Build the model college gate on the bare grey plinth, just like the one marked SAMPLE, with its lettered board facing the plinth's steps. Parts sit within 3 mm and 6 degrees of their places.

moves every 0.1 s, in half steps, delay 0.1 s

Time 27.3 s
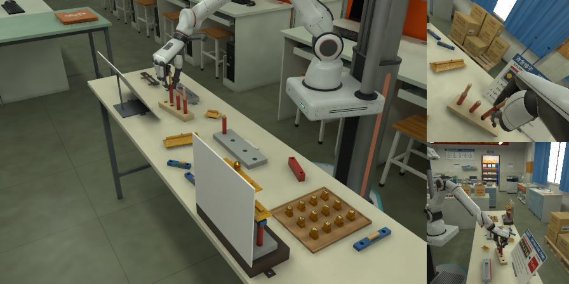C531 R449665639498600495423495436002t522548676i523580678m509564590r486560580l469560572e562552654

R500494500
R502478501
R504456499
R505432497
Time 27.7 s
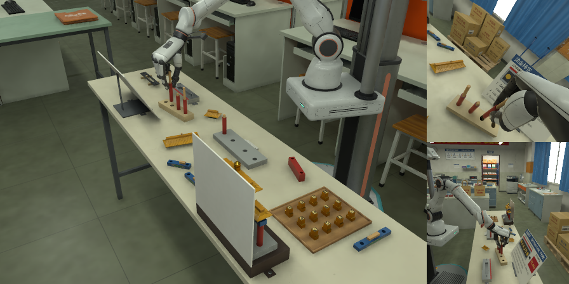C531 R449663639498600495423495436002t522549676i523580678m509564590r486560580l469560572e562552654

R509416490
R523410476500496500500
R536416461501494498500
R548428444501492498500
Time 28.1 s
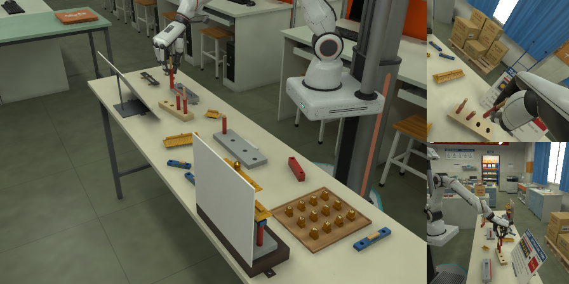C531 R452645635497600495424495435002t521549676i523580678m510564590r486560580l469560572e570547652

R558442433501490498500
R564458426499490497500
R567470425499490497500
R570480422499488497500
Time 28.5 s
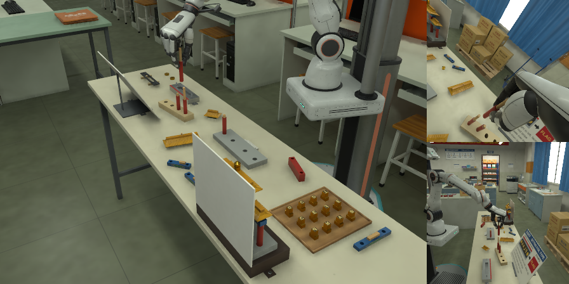C531 R465633620498600495429495430002t521549676i523580678m509564590r486560580l469560572e583541648

R570488420499488497500
R570496420499488497500
R570504420501488498500
R570510420499488497500
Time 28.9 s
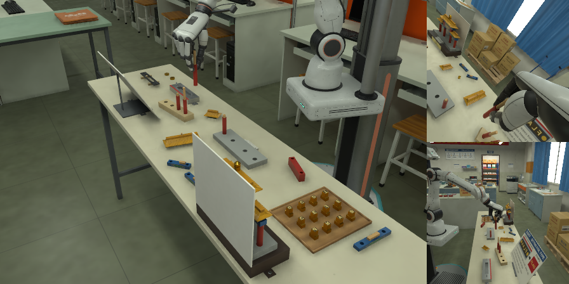C531 R480631603499600495435496424002t521549676i523580678m509564590r486560580l469560572e595537645

R570516422498488499500
R569522424498490499500
R567528425499490497500
R564538426499490497500
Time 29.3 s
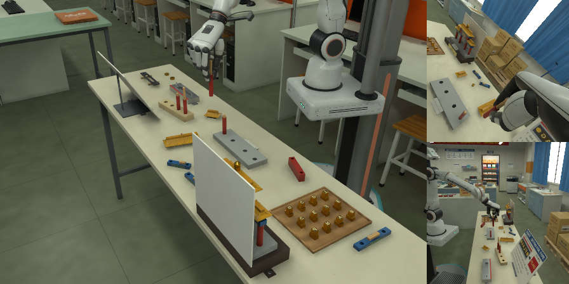C531 R496636585500600496441496419002t521549676i523580678m509564590r486560580l469560572e603536644

R560546431498490499500
R559560437498490499500
R550568443498492499500
R537574457498494499500
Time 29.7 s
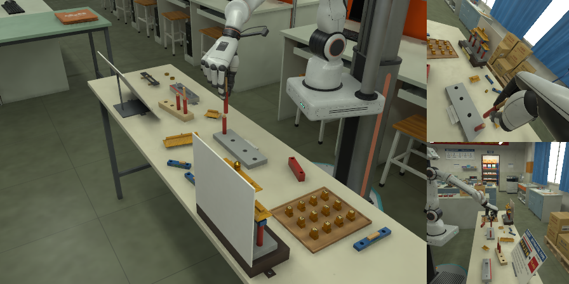C531 R509648570501600497447497415002t522549676i523580678m509564590r486560580l469560572e604536642

R525572475
R514564488496498501500
R506554496
R502540501
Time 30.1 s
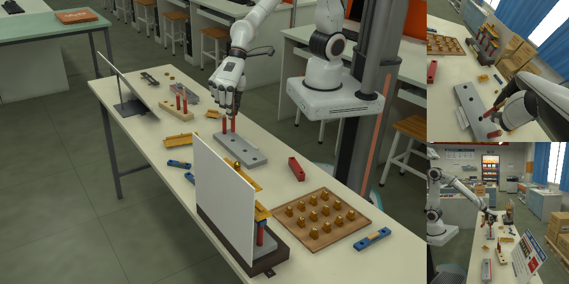C531 R513663565501600496450497414002t521549676i523580678m510564590r486560580l469560572e598537638

R501526503
R501512503500500500500
hold
hold
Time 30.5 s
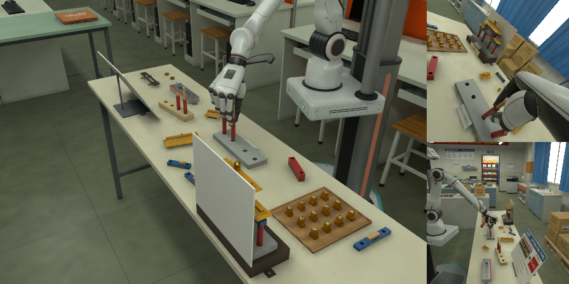C531 R513668564501600496450497414002t521549676i523580678m510564590r486560580l469560572e594538636

hold
R499504504
R499510504
R499510504
R501508503
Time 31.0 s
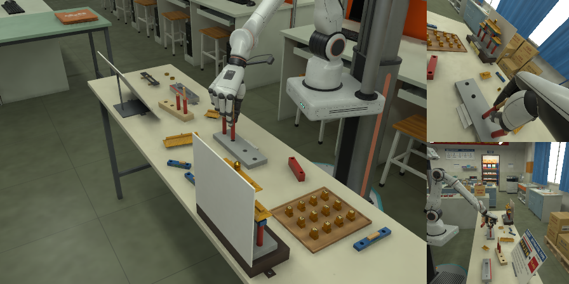C531 R513669565501600496450497414002t521549676i523580678m510564590r486560580l469560572e593538635

R501506503
R501506503
hold
R502502501
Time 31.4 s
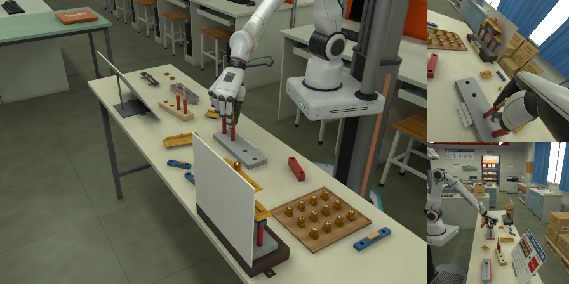C531 R513671565501600496450497414002t521549676i523580678m509564590r486560580l469560572e592539635

hold
R501500503
hold
hold
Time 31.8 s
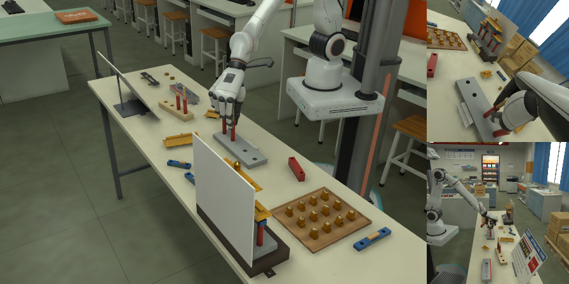C531 R513672565501600496450497414002t521549676i523580678m510564590r486560580l469560572e592539635

hold
hold
R499498502
hold
hold
R501500503
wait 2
R501506503
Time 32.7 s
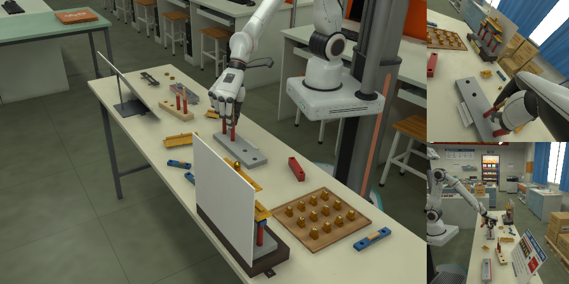C531 R513672565501600496450497414002t522549676i523580678m510564590r486560580l469560572e592539635

R501512503
R501514503
R499510502
R499504502
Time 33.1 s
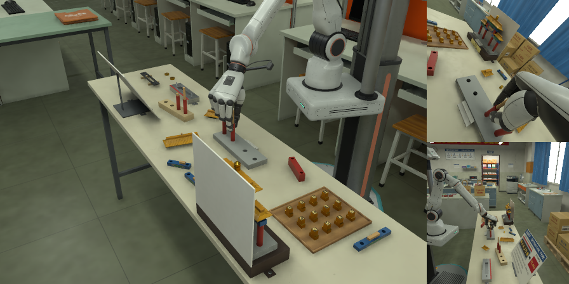C531 R513674565501600496450497414002t522549676i523580678m509564590r486560580l469560572e590539634

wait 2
Rt501506498i501494498
Rt500499500i500499500
Ri500501500
Rt500499500i500502500
R502500501t500498500i500502500
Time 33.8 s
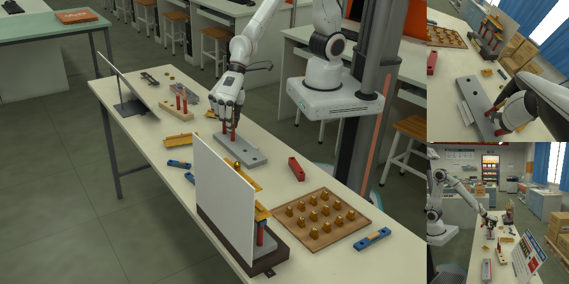C531 R513675565501600496450497414005t522546677i523582678m510564589r486560580l469560572e589540634

Rt500497500i499503500
Rt500492500i499510500m500500503r500500504l501498504
Rt500490500i499513500m500498510r500498505l500498504
Rt500494500m499500508r501496506l501497508
Ri499505500m499500503r500498508l500499505
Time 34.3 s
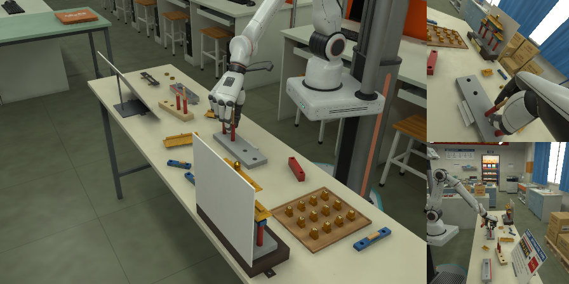C531 R513675565501600496450497414017t521539677i522591678m510563594r486559583l469558575e589540634

Rm500500503l500500504
Rm500500503r500501505l501500502
R501486503m500500503r500500503l501500502
R501468503m500500503l501500502
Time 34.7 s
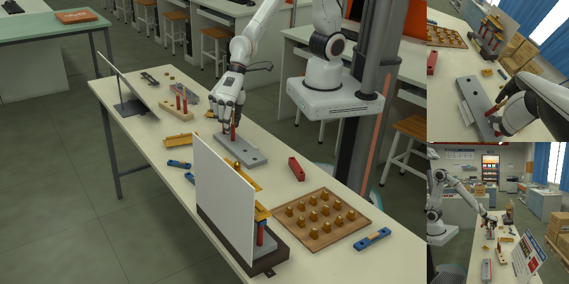C531 R513675565501600496450497414021t521537677i521597678m509562600r486557591l469557581e589540634

R501444503m500500503r500500501l500500502
R501424503m500500503r500500501
R492414510500502500500m500500503l501499501
R479414525500504500500l501499501
